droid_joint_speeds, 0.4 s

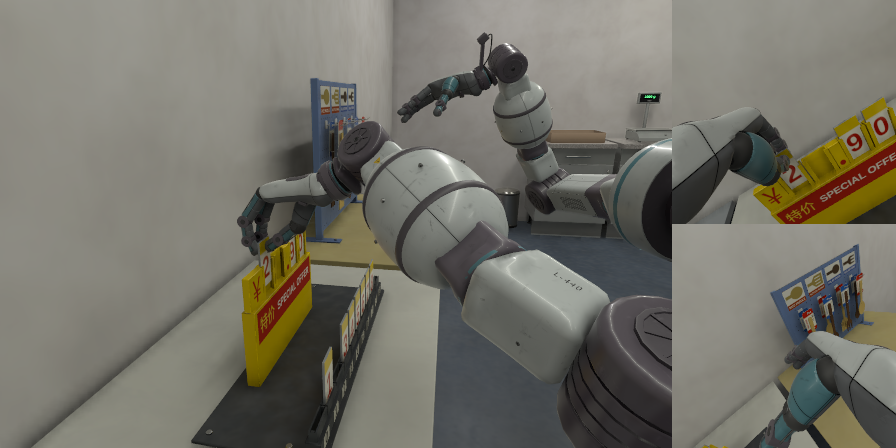R joints 17 75 77 124 73 -95 96, 519 -588 444, 72 37 -58, 43 -90 -5, 119, tips 21 -14 152, 30 130 154, 6 130 155. L joints 122 20 -71 93 43 -70 53, 892 -135 230, 33 -14 -94, -88 32 -35, 0, tips 25 -65 147, 30 -82 157, 5 -82 155. Torso joints 278. Camera 820 615 482, -5 -96 -27, -100 6 -2

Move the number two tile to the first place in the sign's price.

[0.00, 0.00, 0.00, 0.00, 0.00, 0.00, 0.00, 0.00, 0.000, 0.000, 0.000, 0.000, 0.000, 0.000, 0.000, 0.000, 0.000, -0.05, 0.01, -0.01, 0.02, -0.05, 0.02, 0.02, 1.00, 0.000, 0.000, 0.000, 0.000, 0.000, 0.000, 0.000, 0.000, 0.000, 0.000]
